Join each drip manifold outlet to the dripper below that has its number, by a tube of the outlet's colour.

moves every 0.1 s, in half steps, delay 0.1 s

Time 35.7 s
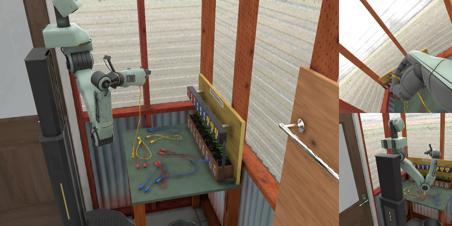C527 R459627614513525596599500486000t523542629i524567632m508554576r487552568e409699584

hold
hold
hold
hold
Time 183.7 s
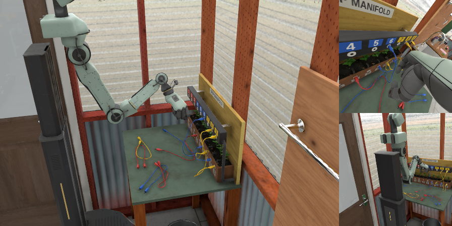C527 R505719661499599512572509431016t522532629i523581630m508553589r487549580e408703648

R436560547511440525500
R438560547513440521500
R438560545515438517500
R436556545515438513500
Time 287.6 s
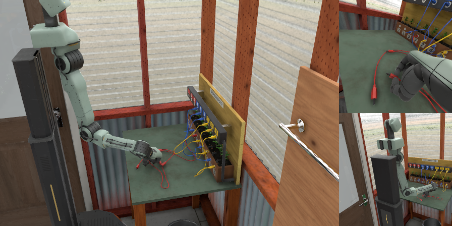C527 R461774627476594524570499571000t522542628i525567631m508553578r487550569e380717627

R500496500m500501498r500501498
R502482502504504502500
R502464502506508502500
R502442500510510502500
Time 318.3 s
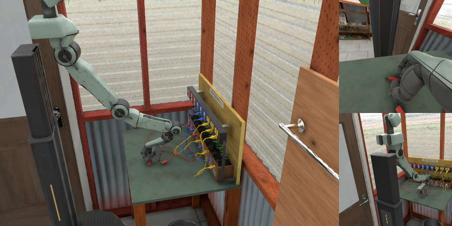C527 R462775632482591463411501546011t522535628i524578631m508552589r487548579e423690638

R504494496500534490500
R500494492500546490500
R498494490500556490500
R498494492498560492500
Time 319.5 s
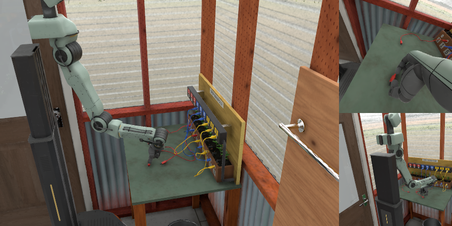C527 R461772629471595490519516597011t522535628i524578631m508552589r487548579e393704626

R492502490504562492500
R492502490506560492500
R494502492508560494500
R494504492510562496500
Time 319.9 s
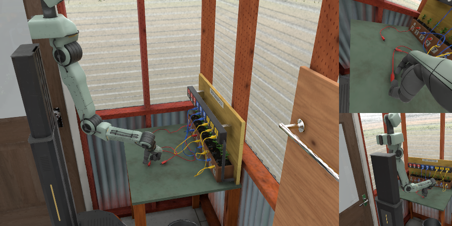C527 R460772627474596506557511581011t522535628i524578631m508552589r487548579e382706628

R492504494512562499500
R492506494512560499500
R492506494512560499500
R492506494514558499500
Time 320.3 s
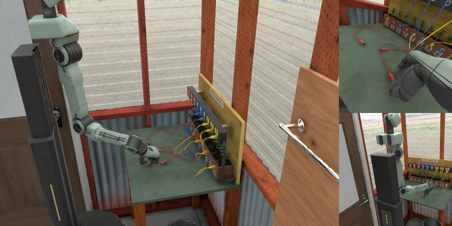C527 R459773626485595527591503541011t522535628i524578631m508552589r487548579e365708635

R492506494512550499500
R492508496508542498500
R492506498506530498500
R494504498504520500500
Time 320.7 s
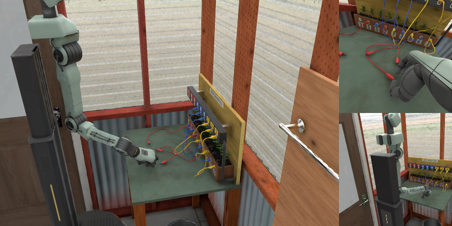C527 R458774626497592539600500506011t522535628i524578631m508552589r487548579e356708640

R496502498502512500500
R500502500
hold
R500500500500500500500
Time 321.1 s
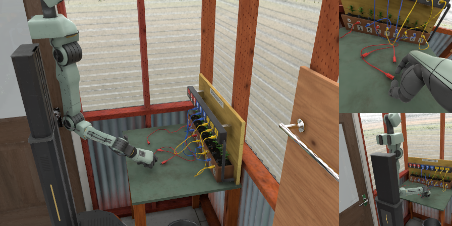C527 R457774625501592540600500498011t522535628i524578631m508552589r487548579e354707641

hold
hold
R502492500498492500500
R506484502494484500500
R510484502490474502500
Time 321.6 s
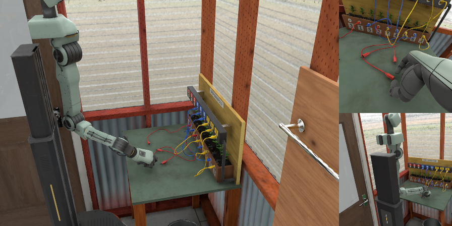C527 R457774625500592540600500500011t522535628i524578631m508552589r487548579e355707641

R512490501488464501500
R514490501484456499500
R516488503482450499500
R518484503482448499500
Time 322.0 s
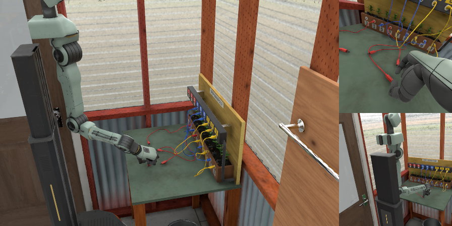C527 R460771625490596527595502531011t522535628i524578631m508552589r487548579e364708635

R516484503484446499500
R516484503484446499500
R516484501486446499500
R514486503488444499500
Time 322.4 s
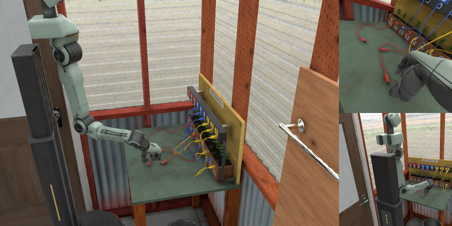C527 R463768625484598510578507562011t522535628i524578631m508552589r487548579e373708631

R514488501488446501500
R512488501490452502500
R510488500494460502500
R508490502496470502500
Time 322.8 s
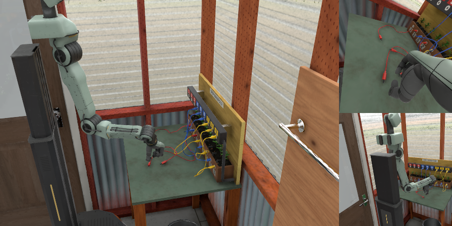C527 R466765625483598493543514589011t522535628i524578631m508552589r487548579e387705627

R506492502496478500500
R502496500498486500500
R500498500500494500500
R500498500500498500500
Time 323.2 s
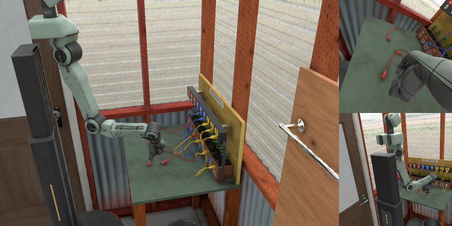C527 R467763625484598488530516594011t522535628i524578631m508552589r487548579e390705627

hold
hold
B499500500
B491500500
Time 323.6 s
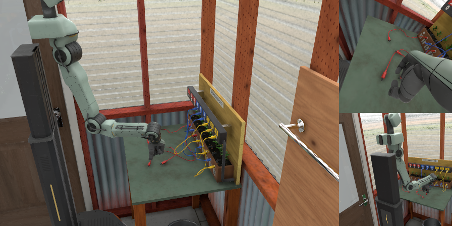C527 R467763624484598488529516594011t522535628i524578631m508552589r487548579e390704627

B478500500
B467500500
B463500500
B468500500
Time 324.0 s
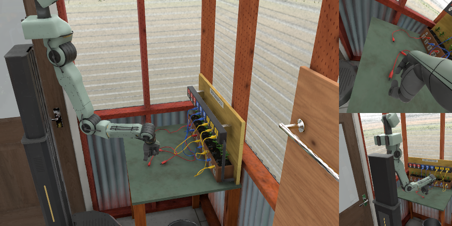C527 R454763622484598488529516594011t522535628i524578631m508552589r487548579e378704624

B481500500
hold
hold
hold
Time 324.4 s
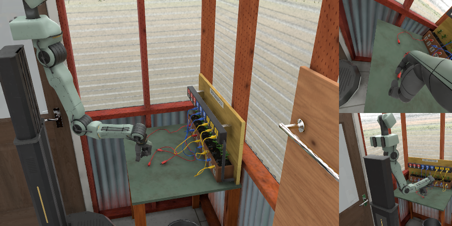C527 R450763621484598488529516594011t522535628i524578631m508552589r487548579e373705623

hold
hold
hold
hold
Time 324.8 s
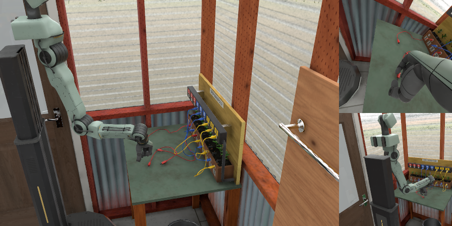C527 R449763621485598488529516594011t522535628i524578631m508552589r487548579e373704623

hold
hold
hold
R502502502500490500500t500499500i499501500
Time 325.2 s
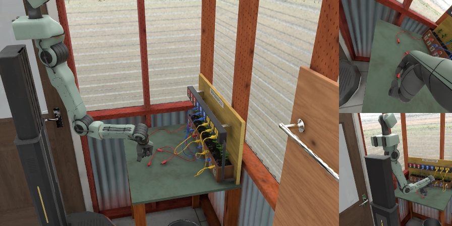C527 R450763621484598488529516594011t522535628i524578631m508552589r487548579e373704623

R508506506502478502500
R515508511502466502500
R519510513504456502500
R521508513504446502500
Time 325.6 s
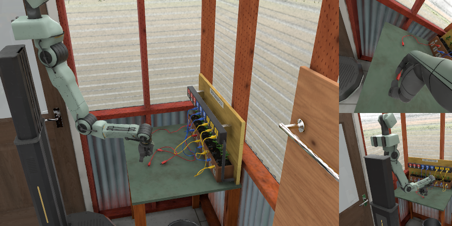C527 R453765623486598486505515599012t522534628i523579631m508552589r487548579e381702622

R521506515506438502500
R523508517508436502500
R525512517510436502500
R527512517514436501500
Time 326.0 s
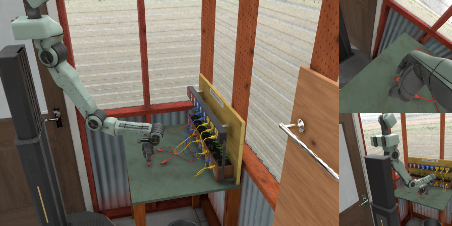C527 R458767626491599486457509590013t522534628i523579631m508552589r487548579e397695623

R525510517516438499500
R521506515514446497500
R517504513512452497500
R512506509508464498500
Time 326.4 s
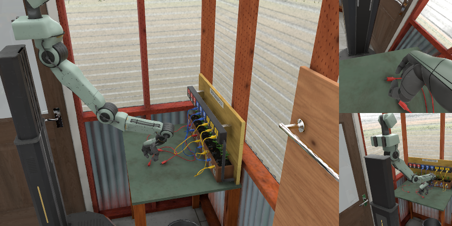C527 R463769630497600494426502568013t522534628i523579631m508552589r487548579e408688624

R508510504504476498500
R504510502502488498500
R502508502502496500500
R500504500
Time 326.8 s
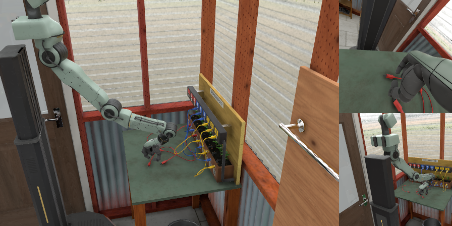C527 R464771631498600497416500555013t522534628i523579631m508552589r487548579e415683626

hold
hold
hold
R492508504500498500500
R484516507500496500500
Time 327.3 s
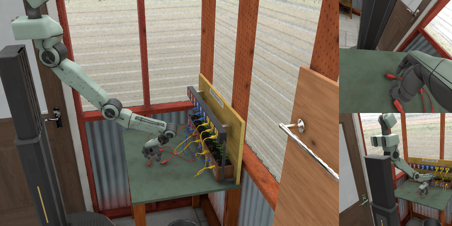C527 R464771631498600497416500555013t522534628i523579631m508552589r487548579e414683626

R482524507500496500500
R486526505500496498500
R490528504500496500500
R496526502
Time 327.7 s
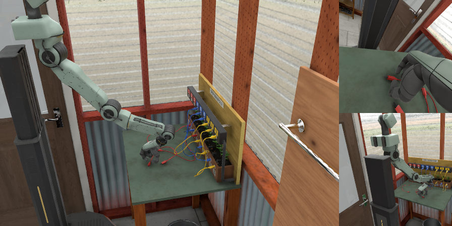C527 R461777632498600497415500552013t522534628i523579631m508552589r487548579e413684627

R500518500
R500512500
R498506500
R500502500
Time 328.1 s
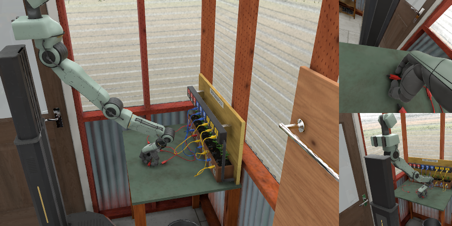C527 R460781633498600497414499552012t522534628i523579630m508552589r487548579e416682627

hold
Ri500501500
hold
hold
